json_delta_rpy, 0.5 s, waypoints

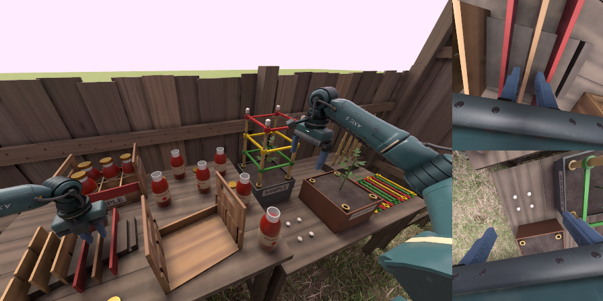R 460 -459 264, -1 0 -100, 100 1 -1, 110. L 526 277 71, 0 0 -100, 19 -98 0, 26. Base. Camera 115 -30 563, 82 -29 -50, -33 -94 0

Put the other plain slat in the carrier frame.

{"right": {"position": {"x": -0.1, "y": -0.1, "z": -0.2}}, "left": {"position": {"x": 0.3, "y": 0.0, "z": -22.8}, "rotation": {"roll": 0.3, "pitch": -0.2, "yaw": 0.0}}, "base": {"forward": -0.3, "left": 0.1, "turn_left": 0.0}}
